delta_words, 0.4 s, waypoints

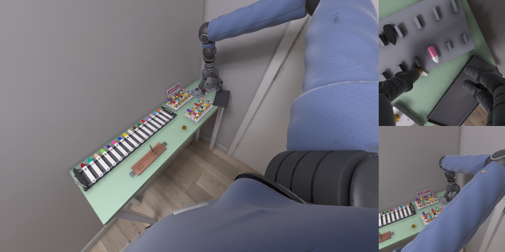R 154 536 790, 16 99 4, 96 -17 22, 80, tips 0 -52 177, 15 51 178, -15 51 178. Base. Camera 572, 0 77 64, 100 0 0

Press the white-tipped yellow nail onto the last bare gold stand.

R left 2 up 8 near 13 cw 17 tipright 1 open 1t500499500i500500500m500500500 B500500500
